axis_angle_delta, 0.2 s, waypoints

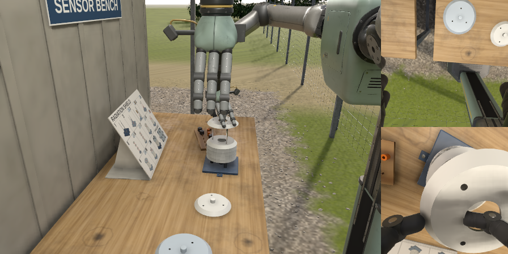R 469 -280 202, -3 7 -100, -51 86 7, 37, tips 0 -30 129, 23 97 134, 0 25 131, -23 96 135. L 448 352 496, 0 0 -100, 0 -100 0, 126, tips 0 76 145, 23 -74 147, 0 -74 147, -23 -74 147. Base. Camera 409 933 660, 14 -92 -38, -99 -15 0

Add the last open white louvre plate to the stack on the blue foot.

right position: 0.0 0.1 -0.5; gripper: 2.2; thumb: 0.0 1.1 -0.5; index: 0.0 -0.6 0.4; middle: 0.0 -1.0 -0.4; ring: 0.0 -0.5 0.4
left position: 0.0 0.0 0.0; rotation: -0.58 0.81 0.04 0.1
base: 0.0 0.0 0.0
